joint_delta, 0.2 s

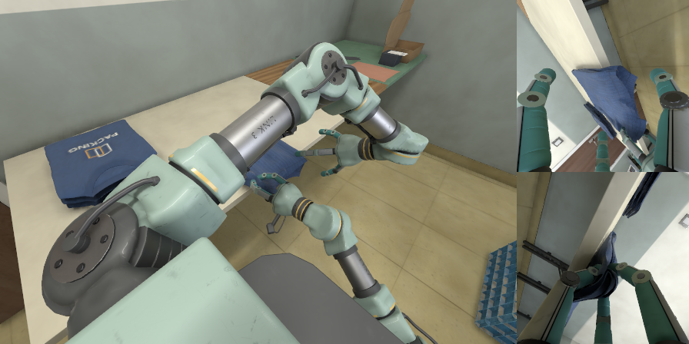R joints 37 -8 -63 88 -125 41 137, 368 345 827, -1 99 -17, 0 17 99, 8, tips 0 -6 148, 11 10 148, -12 9 148. L joints 106 7 -138 74 -132 125 -72, 569 278 868, -3 83 -56, 8 -56 -83, 142, tips 0 82 147, 70 -41 147, -71 -41 147. Torso joints 248. Base. Head 45 45. Camera 84 59 1286, 50 50 -71, 71 -71 0

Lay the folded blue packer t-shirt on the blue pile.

R500500500500500500500503t500521487i477484483m524485484 L472457452482484509479500t500500500i500500500m500500500 B500500500 E500500
